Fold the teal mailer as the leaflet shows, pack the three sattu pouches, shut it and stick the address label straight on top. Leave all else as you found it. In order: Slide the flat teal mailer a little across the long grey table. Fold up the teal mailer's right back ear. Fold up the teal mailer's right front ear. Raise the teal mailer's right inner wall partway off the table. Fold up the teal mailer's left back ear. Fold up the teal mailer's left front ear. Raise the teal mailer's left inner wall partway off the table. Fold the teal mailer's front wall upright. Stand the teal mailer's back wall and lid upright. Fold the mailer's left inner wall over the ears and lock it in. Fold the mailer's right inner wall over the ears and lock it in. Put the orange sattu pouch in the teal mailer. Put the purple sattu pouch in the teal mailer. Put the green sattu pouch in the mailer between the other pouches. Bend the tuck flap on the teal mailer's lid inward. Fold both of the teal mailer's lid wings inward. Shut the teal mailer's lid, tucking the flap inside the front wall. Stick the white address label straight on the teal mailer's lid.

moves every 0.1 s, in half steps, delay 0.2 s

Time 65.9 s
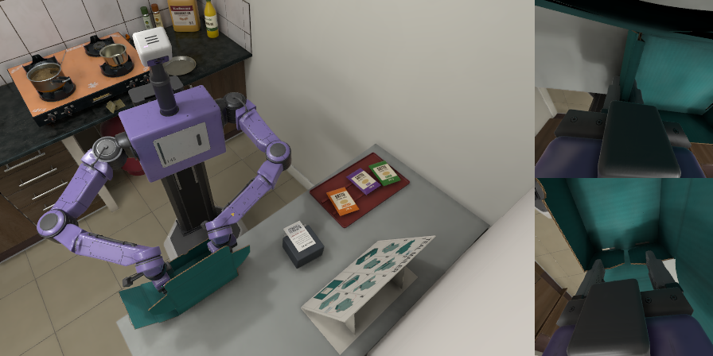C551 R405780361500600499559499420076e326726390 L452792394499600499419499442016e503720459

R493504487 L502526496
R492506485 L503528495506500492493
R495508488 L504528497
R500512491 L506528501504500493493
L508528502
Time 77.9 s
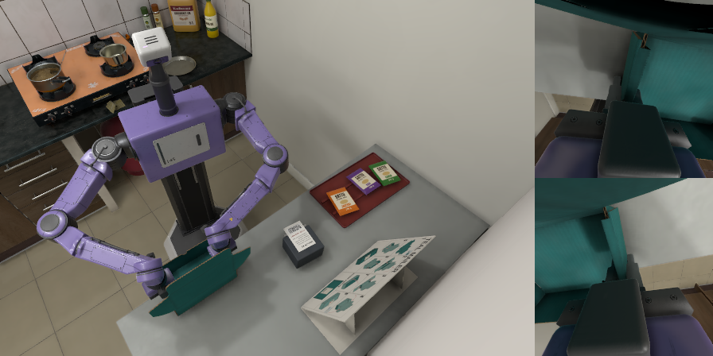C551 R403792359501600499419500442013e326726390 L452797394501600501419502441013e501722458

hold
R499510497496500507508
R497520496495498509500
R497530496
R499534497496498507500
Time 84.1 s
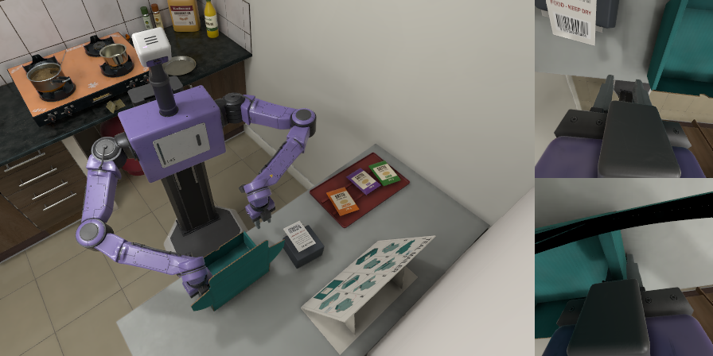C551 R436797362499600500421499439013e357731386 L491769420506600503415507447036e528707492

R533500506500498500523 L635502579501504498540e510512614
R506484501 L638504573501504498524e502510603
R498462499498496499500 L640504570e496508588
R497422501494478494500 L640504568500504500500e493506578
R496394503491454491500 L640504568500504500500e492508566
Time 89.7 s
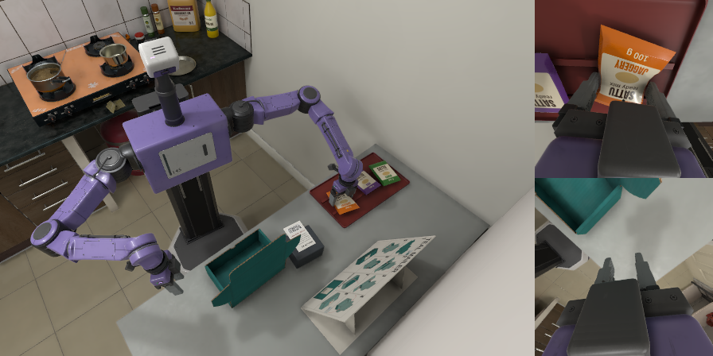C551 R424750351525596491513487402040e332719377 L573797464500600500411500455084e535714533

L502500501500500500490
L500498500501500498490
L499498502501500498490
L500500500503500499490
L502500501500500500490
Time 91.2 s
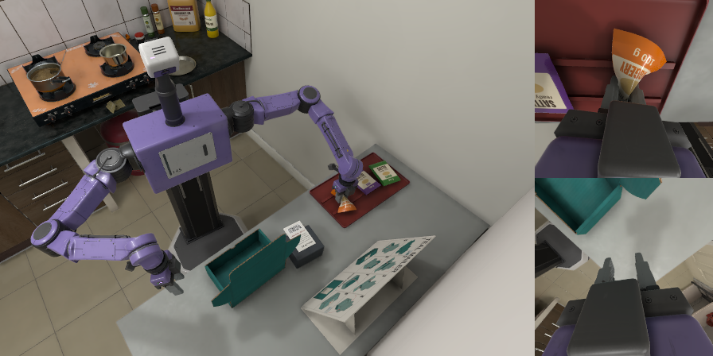C551 R424751351525596491513487402040e332719377 L573796464500600500411499455019e535714533

hold
hold
hold
L496448498501498498500
L494394494501496498500
L484356487500494500500
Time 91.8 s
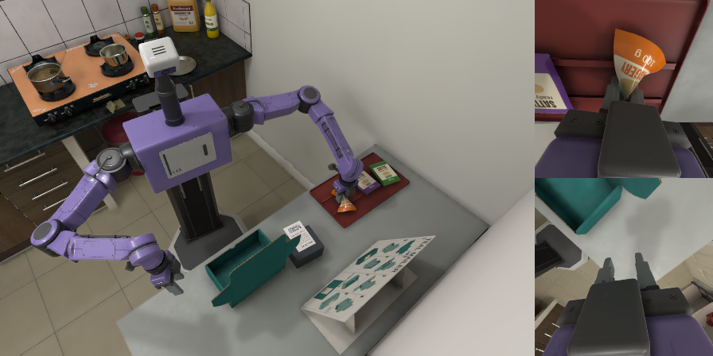C551 R424751351525596491513487402040e332719377 L574797464500600500411499455019e535714533

L472360480500494500500
L446392462500494500500
L420428442500494500500
L392464422
L377484412502496501500
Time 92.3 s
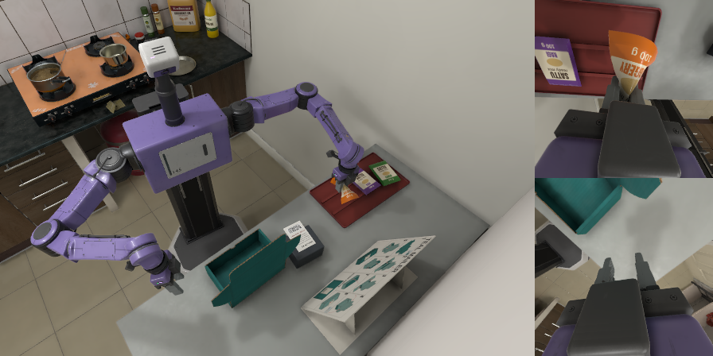C551 R424750352525596491513487402040e332719377 L565770458501600500413500451019e533712536

L367494409502496501500
L367496409499494502500
L368496407499494502500e526496417
L368496407499494502500e524498404
L366496406499494502500
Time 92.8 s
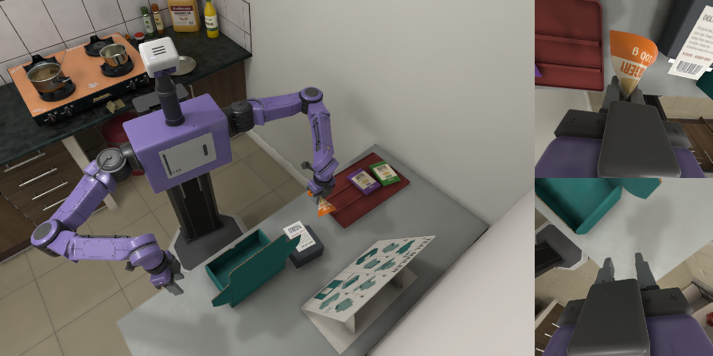C551 R424751351525596491513487402040e332719377 L540768441500600500414501448019e537711526

L369496405499494502500
L371498402499494502500e503490370
L375500399500494500500e494492363
L377500396
L377502394497494501500
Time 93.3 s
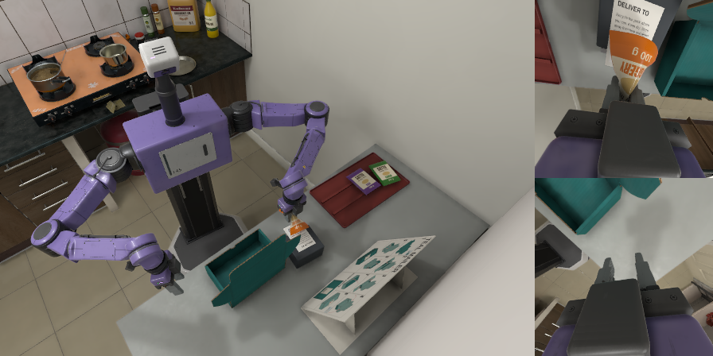C551 R424750351525596491513487402040e332719377 L509767419500600501417500444019e540709496

L378502392497494501500e453490359
L377502394497494501500e438496361
L378502392497496501500e427498368
L378500392497494501500e416500376
L380502393497494501500e404500383
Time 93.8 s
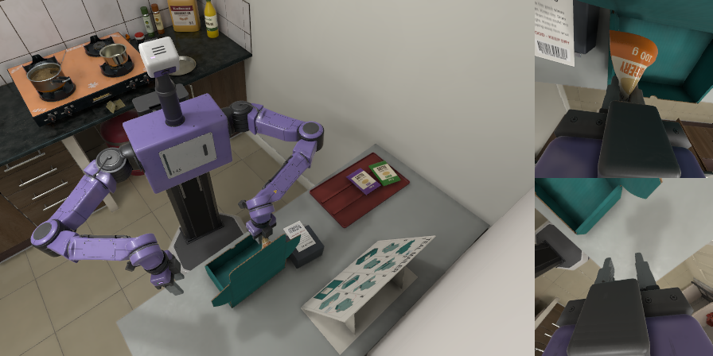C551 R424751351525596491513487402040e332719377 L485768399500600501419501441019e532707471

L385500400497494501500e399502396
L420502430e424502430
L459500462
hold
hold
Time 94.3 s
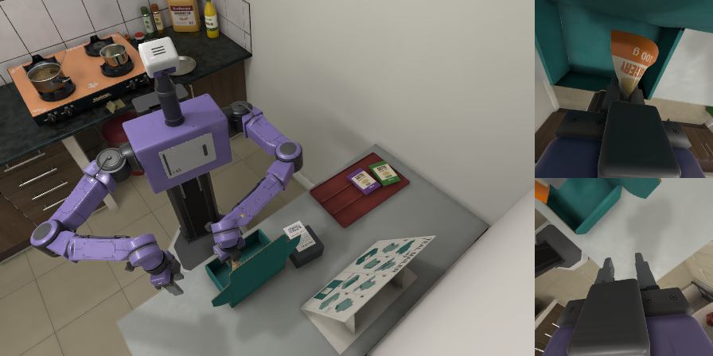C551 R424751351525596491513487402040e332719377 L461769379500600501421501438019e511707446

hold
hold
hold
L501498498
hold
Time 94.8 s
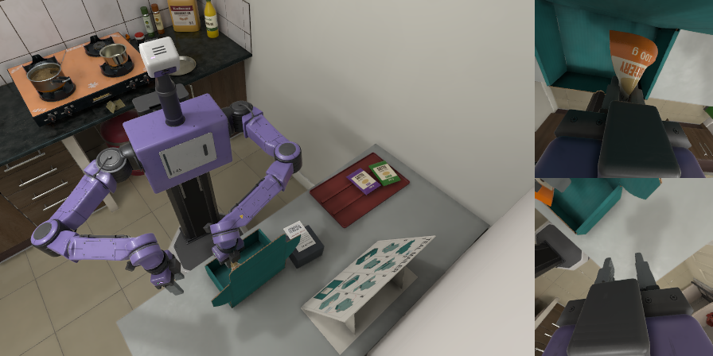C551 R424751351525596491513487402040e332719377 L461768378500600500421500438019e511707446

L503498499
hold
hold
hold
L501516498
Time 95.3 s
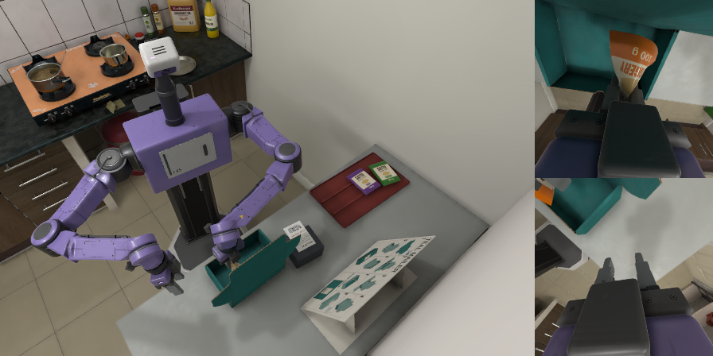C551 R424751351525596491513487402040e332719377 L461768378500600500421500438019e511707446

L502536496
L502568496e497538494
L502590496e494552494
L501608498e491566495
L500610500e490560497
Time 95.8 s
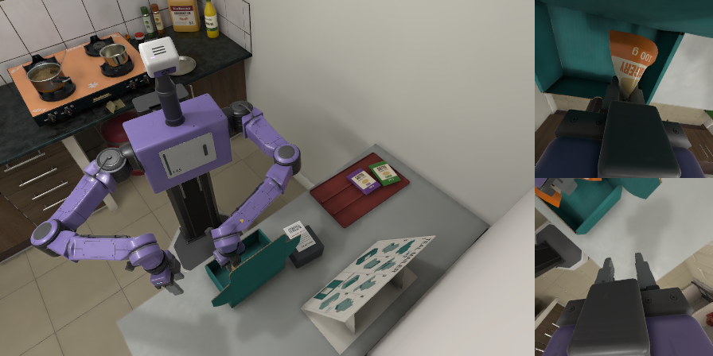C551 R424751351525596491513487402040e332719377 L462778378500600500421500438019e510712445

L499588502e490546497
L499560502500500500531e490534497
L500528500e496518500
L500508500500500500540
L499496502498500499526
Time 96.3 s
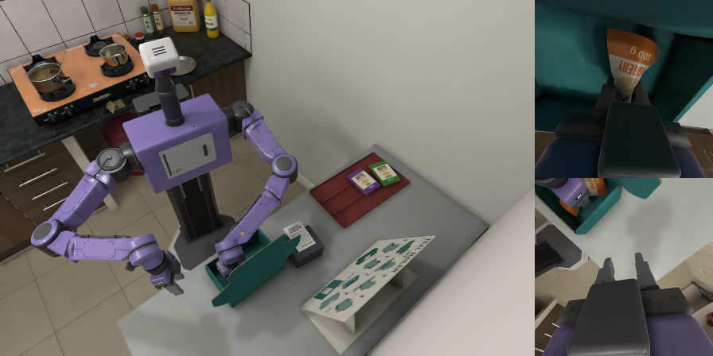C551 R424751351525596491513487402040e332719377 L462795377500600500421500438047e508721445

L499490502
hold
hold
hold
hold
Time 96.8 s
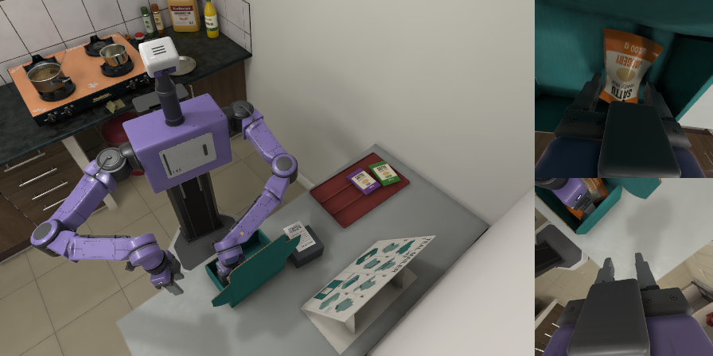C551 R424751351525596491513487402040e332719377 L462794378500600500421500438076e508721445

hold
hold
L502500501
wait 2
L499448502
L501396503e512446502
L508360506500502500500e522428510
L522372518e531434523
L554410543e554448547
L586452568e575468572
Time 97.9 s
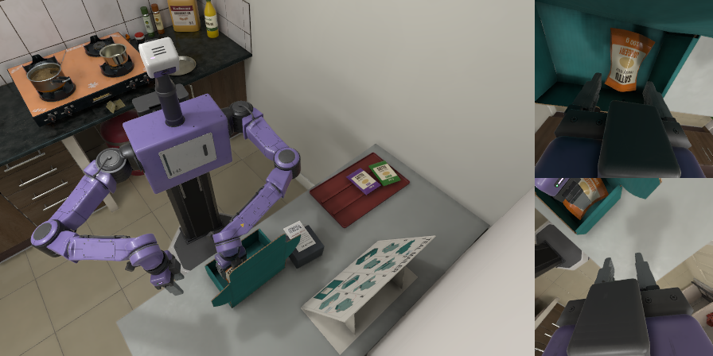C551 R424750351525596491513487402040e332719377 L463776379500600499421500439076e512711447

L611482589e591488598
L621492596e588498611
L622494599502502501500e581504620
L622494599e569504625
L620496598e557506628
